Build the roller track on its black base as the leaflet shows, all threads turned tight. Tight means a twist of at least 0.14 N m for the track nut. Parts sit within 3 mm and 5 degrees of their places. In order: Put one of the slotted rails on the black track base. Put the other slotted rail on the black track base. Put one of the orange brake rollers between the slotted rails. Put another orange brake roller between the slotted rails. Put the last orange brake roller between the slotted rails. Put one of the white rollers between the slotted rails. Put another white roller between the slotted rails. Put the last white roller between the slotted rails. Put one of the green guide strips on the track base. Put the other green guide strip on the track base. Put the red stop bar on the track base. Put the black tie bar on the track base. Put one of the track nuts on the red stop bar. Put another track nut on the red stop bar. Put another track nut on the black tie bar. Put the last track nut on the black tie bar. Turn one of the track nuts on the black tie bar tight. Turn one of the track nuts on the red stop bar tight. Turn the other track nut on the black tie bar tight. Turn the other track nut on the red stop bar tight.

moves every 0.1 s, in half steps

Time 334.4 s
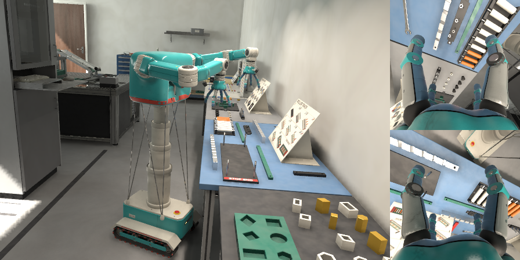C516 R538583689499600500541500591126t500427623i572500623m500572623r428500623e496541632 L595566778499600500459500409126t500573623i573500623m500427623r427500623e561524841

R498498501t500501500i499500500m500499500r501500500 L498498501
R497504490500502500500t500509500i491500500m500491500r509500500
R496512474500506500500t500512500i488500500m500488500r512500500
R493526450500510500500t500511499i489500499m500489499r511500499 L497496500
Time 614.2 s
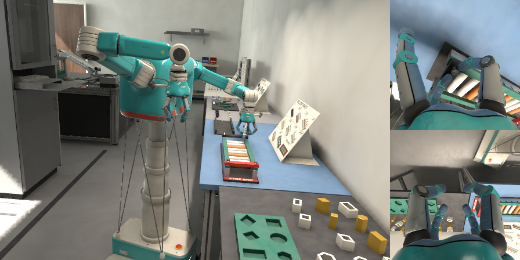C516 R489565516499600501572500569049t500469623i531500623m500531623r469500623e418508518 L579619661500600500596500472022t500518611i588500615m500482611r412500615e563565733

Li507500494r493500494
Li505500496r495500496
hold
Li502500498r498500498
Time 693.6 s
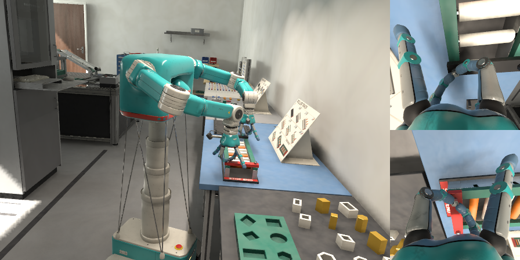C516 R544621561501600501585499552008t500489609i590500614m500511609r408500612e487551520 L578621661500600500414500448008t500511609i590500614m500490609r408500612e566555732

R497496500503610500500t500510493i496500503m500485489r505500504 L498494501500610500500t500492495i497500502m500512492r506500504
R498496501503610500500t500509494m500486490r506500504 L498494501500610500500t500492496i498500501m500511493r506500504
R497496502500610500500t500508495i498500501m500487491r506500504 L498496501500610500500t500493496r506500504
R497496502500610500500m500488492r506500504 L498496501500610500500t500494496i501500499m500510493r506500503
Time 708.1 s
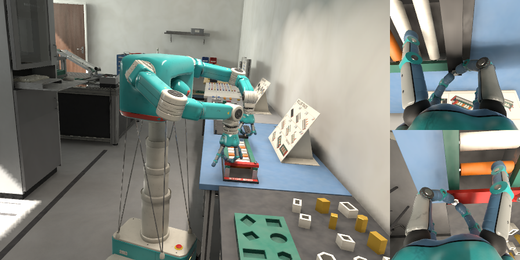C516 R544621561501600500555500417009t500488610i581500619m500511609r415500618e485556520 L578620661500600500444500583009t500511610i582500619m500489610r418500619e568549731

R500500503500520500500t500498500i504500498m500502500 L500498500500520500500t500502500m500498500
R498500501500438500500t500497500m500503500e504488499 L500498500500438500500t500503500m500497500r499500499
R498498501500398500500 L498498501500398500500t500502500r496500498
R498496501499390498500 L498498501500390500500i501500499
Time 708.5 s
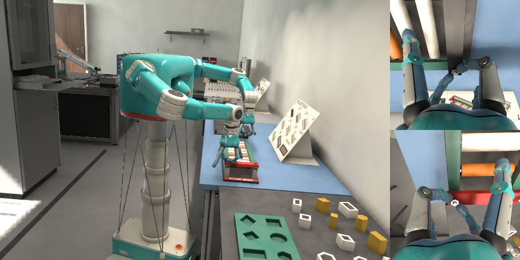C516 R544621561501600501573500432014t500485610i585500617m500513609r416500618e485555520 L578620661500600500426500568014t500514610i584500618m500487610r421500621e568549731

R498496501499390498500t500499500i505500497m500502501r495500496 L497498500500390500500i503500497m500498500r495500497
R500496500498390501500m500501501 L497496500500390500500t500501501i507500495m500498501r490500493
R500498500498390501500i506500495m500502501r496500497 L498496501500390500500r492500495
R498496501499390498500t500499501i505500496r491500493 L498498501500390500500t500501501i512500491r489500492
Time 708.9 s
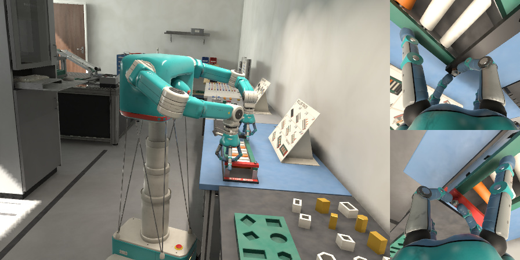C516 R544621561500600501600500507017t500485610i590500614m500515610r415500617e486553520 L578620661499600500400499493017t500515610i588500616m500485610r413500616e567552732

R497496500499390498500i506500495m500501501r492500494e504484499 L498498501500390500500i507500494
R497498500498390501500t500504501m500497501r490500492 L497498500500392500500t500496501i506500495m500503501r493500494
R500498500498390501500t500503499m500497499 L498498501502392499500t500498499m500503499
R501498502500406500500t500509494i499500500m500487492r497500498 L500498500502406499500t500492495i501500499m500512492r501500500
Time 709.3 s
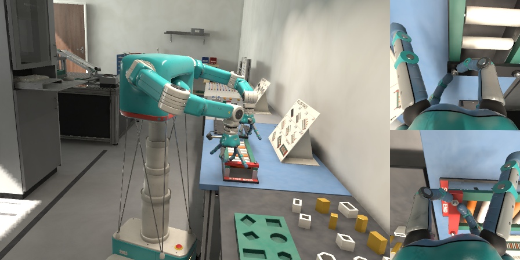C516 R544621561500600501564499577014t500487611i596500609m500514611r406500611e487550520 L578620661499600500436500423013t500513611i594500610m500486611r405500610e566555732

R498496501500480500500t500502499i501500499m500497499r498500498 L499496498499480498500t500498499i502500498m500503499r499500499
R498496501500562500500t500506497i498500501m500492496r501500501 L497496500499562498500t500495497i499500501m500508495r502500502
R498498501502602499500t500509494i495500504m500487491r504500503e497506500 L497496500500602500500t500492495i495500504m500513491r505500504
R498498501502610499500m500488491r505500504 L498498501500608500500r505500504
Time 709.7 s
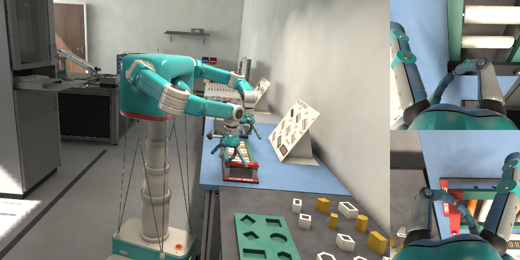C516 R544621561500600501580499560009t500488610i593500611m500510609r406500611e487550520 L578620661500600500420500440008t500510609i594500611m500488610r407500611e567554732

R498498501500610500500t500508495i495500504m500489493r505500504 L498498501500610500500t500493496i495500504m500513491r505500504
R498498501500610500500i495500504m500490493r505500504 L498498501500610500500t500494496i495500504m500511492r505500504
R498498501502610499500t500507496i494500504m500491495r506500504 L500498500500610500500t500495497i494500504m500510493r506500504
R498498501502610499500t500506496i494500504m500493495r506500504e496512501 L500498500500610500500m500509494r506500504
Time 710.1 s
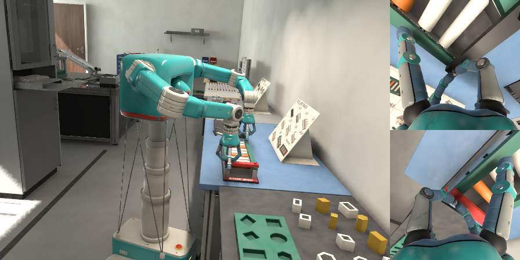C516 R544621561501600500599499483009t500489610i587500616m500511610r412500616e486553520 L578620661500600500401500517008t500510610i587500616m500488610r413500616e567551732

R498500501503610500500t500505497i494500504m500494496r505500503 L500498500500610500500t500496498
R498500501503610500500t500503498i497500502m500495497 L500498500500610500500t500497498i498500501m500506496r503500502
R498500501500610500500t500501499i501500499m500498499r499500500e500510503 L500498500500610500500t500499499i501500500m500502499r499500500
R500500503500594500500t500499500i503500498m500501500r497500498 L500498500500594500500t500501500i502500499m500499500r498500499
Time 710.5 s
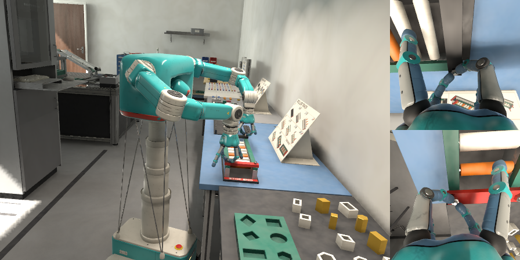C516 R544621561501600500555500416009t500489610i582500619m500511610r416500618e485555520 L578620661499600500445500583009t500511610i584500618m500489610r417500618e568548731

R500500503500518500500t500498500m500502500 L500498500500518500500t500502500m500497500
R498500501500438500500t500496500m500503500r499500499 L500498500500438500500t500503499m500496500
R499498498500398500500 L500498500500400500500t500502500r499500499
R500496500500392500500m500502500 L498498501500392500500t500501500m500499500
